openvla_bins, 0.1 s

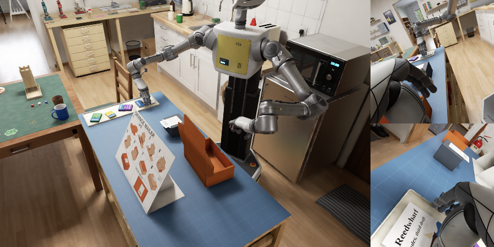R -283 -177 1861, 2 81 58, 51 49 -71, 104, tips 9 -10 133, 25 112 135, 7 113 136, -12 112 131. L 278 45 1323, -2 55 84, 72 58 -37, 58, tips 13 -14 134, 25 -88 135, 7 -88 135, -11 -44 71. Base. Camera 992, -1 -81 -59

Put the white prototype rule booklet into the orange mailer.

127 130 129 128 128 128 236 128 130 128 128 125 128 128 126 128 128 126 128 128 128 128 128 128 128 144 128 128 128 128 128 128 128 128 128 128 128 128 128 128 128
